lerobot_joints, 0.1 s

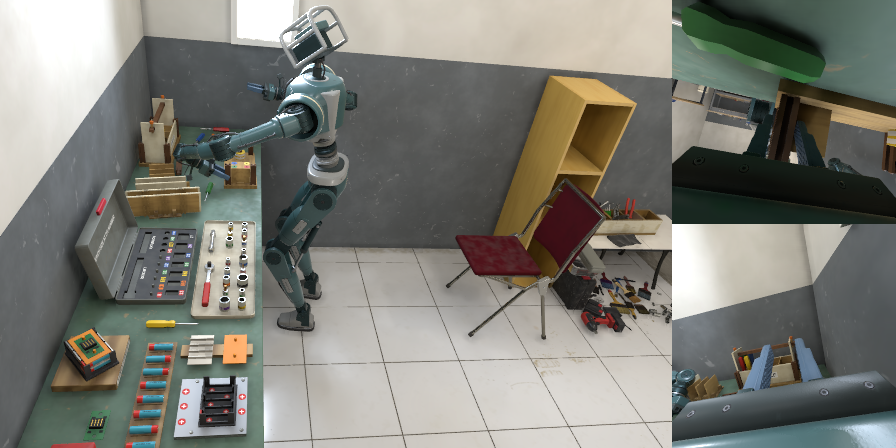R joints -48 48 29 137 -120 -9 -7, 397 -327 288, 94 29 20, 29 -96 0, 31. L joints 69 31 -99 66 128 -104 51, 360 165 58, -83 -25 -50, 29 -96 -1, 31. Torso joints 415. Base. Camera -234 2021 1143, 4 -83 -56, -99 -13 11
{"right_j1.pos": -47.9, "right_j2.pos": 47.8, "right_j3.pos": 29.2, "right_j4.pos": 136.6, "right_j5.pos": -120.2, "right_j6.pos": -9.1, "right_j7.pos": -7.3, "right_grip.pos": 28, "left_j1.pos": 69.2, "left_j2.pos": 30.6, "left_j3.pos": -98.7, "left_j4.pos": 65.6, "left_j5.pos": 128.1, "left_j6.pos": -104.1, "left_j7.pos": 50.8, "left_grip.pos": 28, "t1.pos": 415.5, "forward.pos": 0.0, "left.pos": 0.0, "turn_left.pos": 0.0}

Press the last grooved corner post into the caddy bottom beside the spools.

{"right_j1.pos": -47.9, "right_j2.pos": 47.8, "right_j3.pos": 29.2, "right_j4.pos": 136.5, "right_j5.pos": -120.2, "right_j6.pos": -9.1, "right_j7.pos": -7.3, "right_grip.pos": 28, "left_j1.pos": 71.2, "left_j2.pos": 30.7, "left_j3.pos": -97.7, "left_j4.pos": 65.0, "left_j5.pos": 128.9, "left_j6.pos": -106.7, "left_j7.pos": 51.6, "left_grip.pos": 28, "t1.pos": 415.5, "forward.pos": -0.1, "left.pos": 0.1, "turn_left.pos": 0.0}
